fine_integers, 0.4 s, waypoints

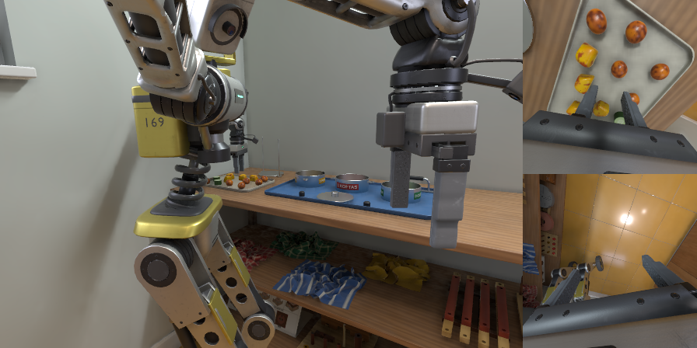R 376 -413 212, 0 0 -100, 0 -100 0, 110. L -11 619 67, 2 0 -100, -27 -96 -1, 43. Base. Camera 239 -756 332, -10 97 -20, 99 10 -4
37609,-41316,21230,-31412,0,-4,11000,-1060,61859,6671,-31081,4259,-281,4254,0,0,0

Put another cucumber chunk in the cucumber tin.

37605,-41321,21196,-31416,0,0,11000,-13428,67009,5971,-30775,6504,17,4254,-33,-6,2
